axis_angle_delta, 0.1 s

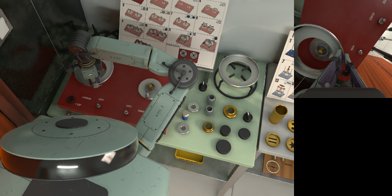R 524 273 897, 0 0 -100, -82 -57 0, 6. Base. Camera 32 -237 1918, 43 24 -87, 41 -91 -5

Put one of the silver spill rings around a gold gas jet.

position: 0.0 0.0 -0.6; rotation: 0.58 -0.81 0.09 0.1; gripper: 0.0
base: 0.0 0.0 0.0
